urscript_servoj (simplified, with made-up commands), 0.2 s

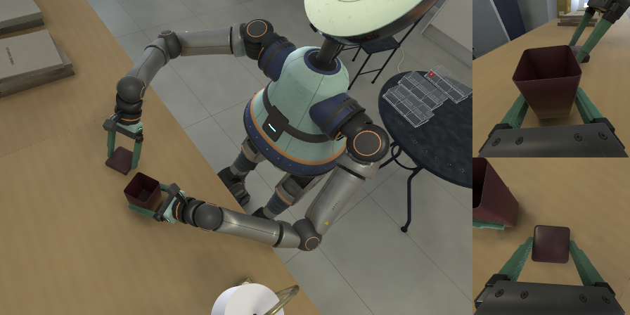R joints 68 43 -62 93 -112 78 16, 565 -184 46, 39 22 -89, 48 -88 -1, 73. L joints 43 18 -45 86 -114 45 -26, 571 -49 38, 44 -79 -42, -87 -49 0, 70. Torso joints 374. Camera 630 304 804, -41 -35 -84, -80 59 14
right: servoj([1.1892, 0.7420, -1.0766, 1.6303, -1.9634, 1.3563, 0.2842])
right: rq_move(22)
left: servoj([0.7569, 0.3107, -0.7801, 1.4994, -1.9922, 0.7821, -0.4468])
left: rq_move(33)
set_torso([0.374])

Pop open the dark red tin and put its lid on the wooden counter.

right: servoj([1.1453, 0.7425, -1.0933, 1.6238, -1.9951, 1.3063, 0.2824])
right: rq_move(54)
left: servoj([0.7559, 0.3099, -0.7804, 1.4970, -1.9924, 0.7804, -0.4484])
left: rq_move(65)
